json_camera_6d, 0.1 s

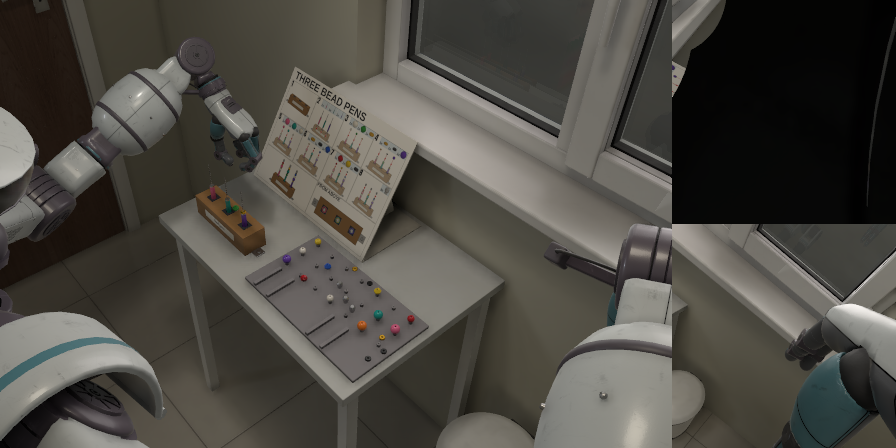R 345 142 811, -1 75 66, 64 -51 58, 119, tips 21 -14 152, 30 130 154, 6 130 155. L -221 -127 1535, -1 82 57, -86 -31 42, 9, tips 24 -38 133, 26 -79 135, 9 -54 93. Base. Camera 1823, 0 -74 -67
{"right": {"position": [0.345, 0.142, 0.811], "rotation": [-0.770, -0.428, 0.474, 0.638, -0.509, 0.578], "gripper": 0.119, "thumb": [0.021, -0.014, 0.152], "index": [0.030, 0.130, 0.154], "middle": [0.006, 0.130, 0.155]}, "left": {"position": [-0.221, -0.127, 1.535], "rotation": [-0.518, 0.485, -0.705, -0.855, -0.306, 0.418], "gripper": 0.009, "thumb": [0.024, -0.038, 0.133], "index": [0.026, -0.079, 0.135], "middle": [0.009, -0.054, 0.093]}, "base": [0.000, 0.000, 0.000]}

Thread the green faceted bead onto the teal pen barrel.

{"right": {"position": [0.345, 0.142, 0.810], "rotation": [-0.770, -0.429, 0.473, 0.638, -0.509, 0.578], "gripper": 0.119, "thumb": [0.021, -0.014, 0.152], "index": [0.030, 0.130, 0.154], "middle": [0.006, 0.130, 0.155]}, "left": {"position": [-0.218, -0.120, 1.542], "rotation": [-0.647, 0.467, -0.602, -0.762, -0.391, 0.516], "gripper": 0.009, "thumb": [0.024, -0.037, 0.133], "index": [0.026, -0.079, 0.135], "middle": [0.009, -0.054, 0.093]}, "base": [0.000, 0.000, 0.000]}
